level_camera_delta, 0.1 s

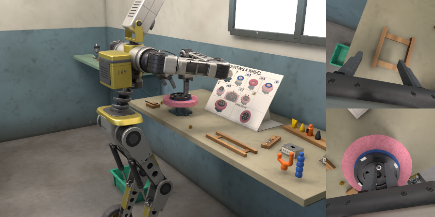R 127 491 1860, 0 100 0, 20 0 -98, 20. L 40 524 2158, 40 87 30, 60 0 -80, 82. Base. Camera 619, 0 30 95, 100 0 0

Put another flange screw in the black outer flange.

R519495476500497500500 L500500500 B500500500
